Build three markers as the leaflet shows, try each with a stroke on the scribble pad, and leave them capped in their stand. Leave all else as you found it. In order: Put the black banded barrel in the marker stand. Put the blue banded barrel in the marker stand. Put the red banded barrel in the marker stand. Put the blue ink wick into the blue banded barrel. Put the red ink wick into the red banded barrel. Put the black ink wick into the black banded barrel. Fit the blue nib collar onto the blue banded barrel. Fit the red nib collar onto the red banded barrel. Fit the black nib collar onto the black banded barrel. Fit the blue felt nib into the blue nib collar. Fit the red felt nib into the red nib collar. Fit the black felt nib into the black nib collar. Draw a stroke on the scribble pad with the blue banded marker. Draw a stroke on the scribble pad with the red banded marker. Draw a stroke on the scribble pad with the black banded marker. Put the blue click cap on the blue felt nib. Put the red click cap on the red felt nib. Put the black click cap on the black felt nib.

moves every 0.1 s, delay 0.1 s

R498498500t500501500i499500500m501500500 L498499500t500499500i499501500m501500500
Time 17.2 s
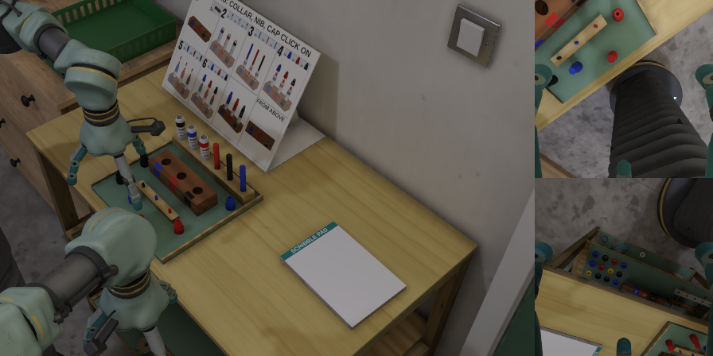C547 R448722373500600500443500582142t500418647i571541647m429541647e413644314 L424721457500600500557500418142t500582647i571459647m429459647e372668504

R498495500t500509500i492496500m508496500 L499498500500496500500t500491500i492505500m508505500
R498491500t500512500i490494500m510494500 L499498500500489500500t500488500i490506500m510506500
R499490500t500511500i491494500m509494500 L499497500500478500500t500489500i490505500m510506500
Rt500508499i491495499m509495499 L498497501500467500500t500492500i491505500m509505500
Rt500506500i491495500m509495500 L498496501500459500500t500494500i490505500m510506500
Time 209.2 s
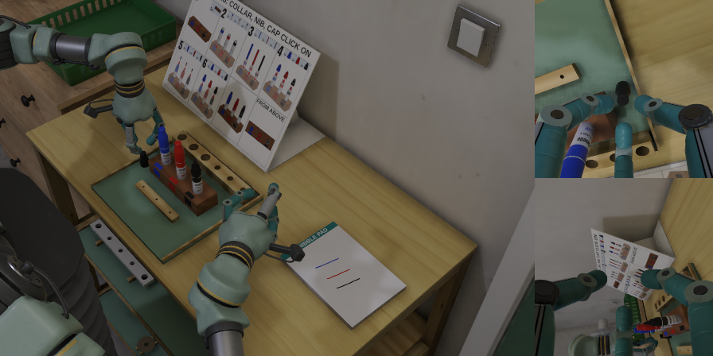C547 R494717440529516595448586502039t500472646i524514646m476514646e480713314 L424750511500600500422500563025t500521647i517490647m482490646e355695524

hold
L499507500
L499515500
L500520499
L500519499
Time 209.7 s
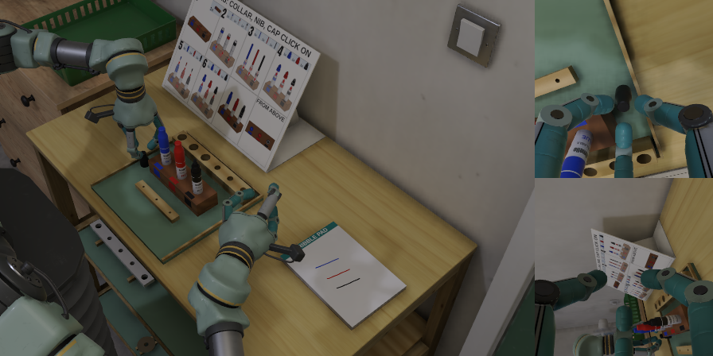C547 R494717439529516595448586502039t500472646i524514646m476514646e480713314 L424754511500600500422500563025t500521647i517490647m482490646e355696524

L500512499
hold
L499500500
Lt500495500i496502500m503502500
Lt500494500m504502500
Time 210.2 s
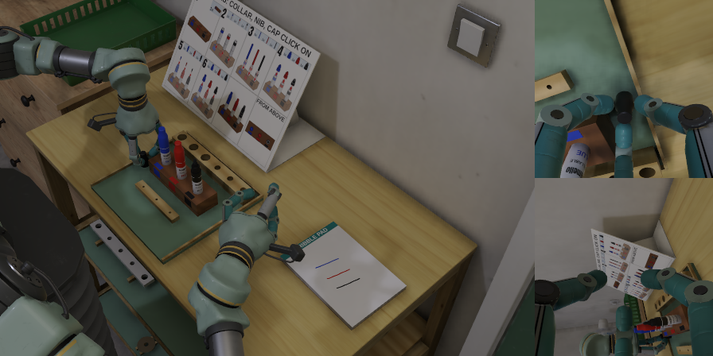C547 R494717439529516595448586502039t500472646i524514646m476514646e480713314 L425759511500600500422500563025t500521647i517490647m482490646e355700523

Lt500494500i495503500m504502500
Lt500494500i495503500m504502500
Lt500494500i495503500m504502500
Lt500494499i495503499m504502500
Lt500497498i496502498m503502498
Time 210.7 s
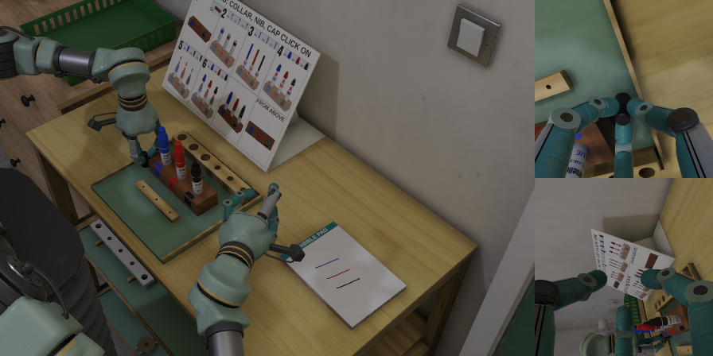C547 R494717439529516595448586502039t500472646i524514646m476514646e480713314 L425759511500600500422500563011t500512648i512493647m487492647e355700523

Lt500493496i491505495m508505495
Lt500490494i486508491m513508492
Lt500489494i486508491m514508492
hold
hold
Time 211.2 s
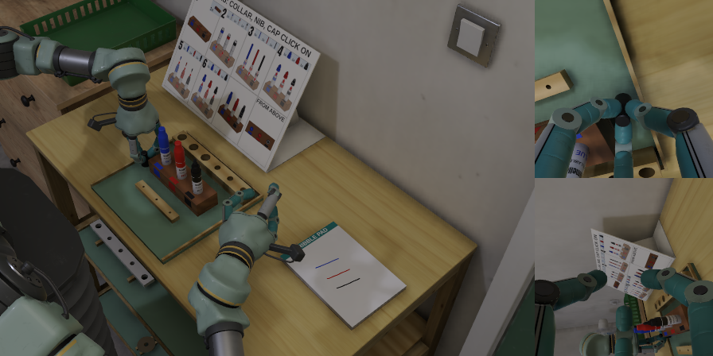C547 R494717440529516595448586502039t500472646i524514646m476514646e480713314 L425759511500600500422500563008t500510646i510494646m487492646e355700523

L499490499
L499478499i487506493
L499461500
L499449500
L501440497
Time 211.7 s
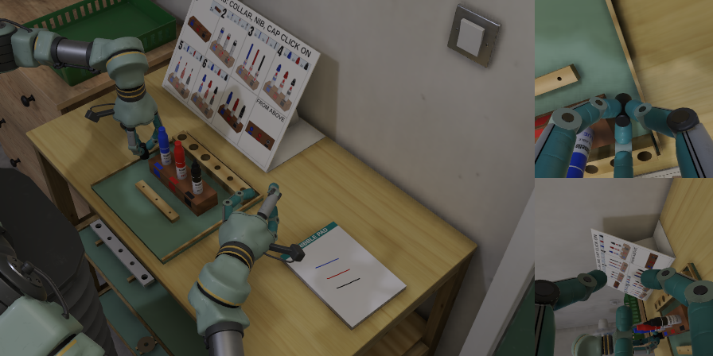C547 R494717440529516595448586502039t500472646i524514646m476514646e480713314 L425750511500600500422500563008t500510646i510494646m487492646e355696524

L506438493
L516442484
L527451475
L537463466
L543473462
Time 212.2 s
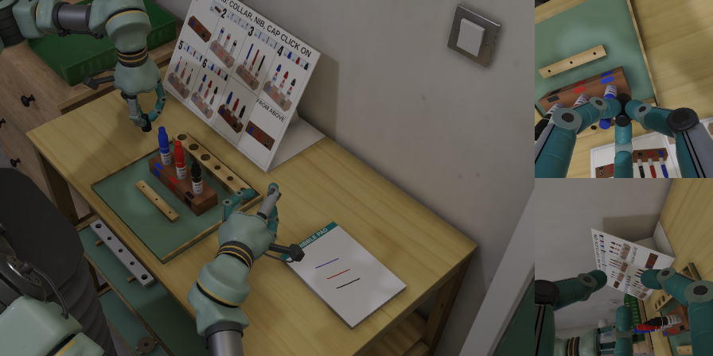C547 R494717440529516595448586502039t500472646i524514646m476514646e480713314 L432725505500600500422500563008t500510646i510494646m488492646e363680524

L545480459
L545484458t500491495i486506492m514509491
L544492460
L540501464e545504470
L527511475
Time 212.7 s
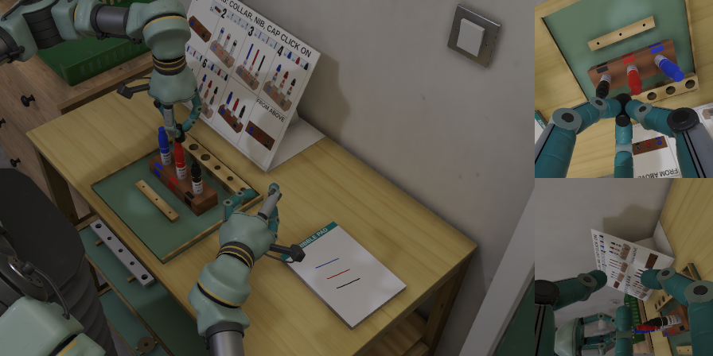C547 R494717439529516595448585502039t500472646i524514646m476514646e480713314 L452718487500600500422499563008t500511646i510494646m488493646e386674514

L514516486
L504512496
L499506499
hold
hold
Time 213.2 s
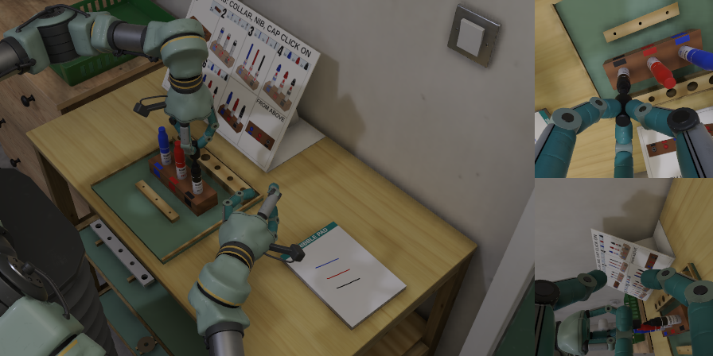C547 R494717440529516595448586502039t500472646i524514646m476514646e480713314 L458724482500600500422500563008t500511646i510494646m488493646e394678508

hold
L498504499
L498510499
L497515500
L498517500
